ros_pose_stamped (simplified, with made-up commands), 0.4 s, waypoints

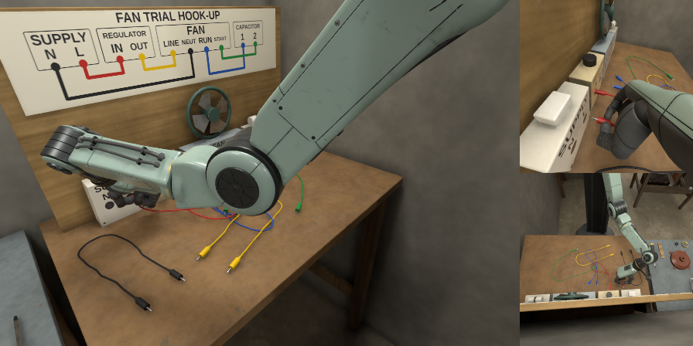R 667 274 58, 41 16 -90, 8 -99 -14, 0, tips 23 41 129, 25 66 131, 8 54 76, -13 52 67. Base. Camera -18 317 465, 75 -46 -48, -54 -84 -4
pose: {position: {x: 0.6669, y: 0.2742, z: 0.0577}, orientation: {x: -0.974, y: -0.023, z: -0.210, w: 0.076}}
gripper: {position: 0.0002}
thumb: {thumb_x: 0.0234, thumb_y: 0.0409, thumb_z: 0.1286}
index: {index_x: 0.0249, index_y: 0.0663, index_z: 0.1312}
middle: {middle_x: 0.0081, middle_y: 0.0541, middle_z: 0.0756}
ring: {ring_x: -0.0134, ring_y: 0.0519, ring_z: 0.0674}
base: {forward: 0.0000, left: 0.0000, turn_left: 0.000}

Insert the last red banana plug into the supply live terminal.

pose: {position: {x: 0.6754, y: 0.2759, z: 0.0477}, orientation: {x: -0.974, y: -0.018, z: -0.213, w: 0.075}}
gripper: {position: 0.0009}
thumb: {thumb_x: 0.0244, thumb_y: 0.0449, thumb_z: 0.1274}
index: {index_x: 0.0256, index_y: 0.0621, index_z: 0.1290}
middle: {middle_x: 0.0081, middle_y: 0.0541, middle_z: 0.0755}
ring: {ring_x: -0.0134, ring_y: 0.0513, ring_z: 0.0674}
base: {forward: -0.0002, left: 0.0000, turn_left: 0.000}
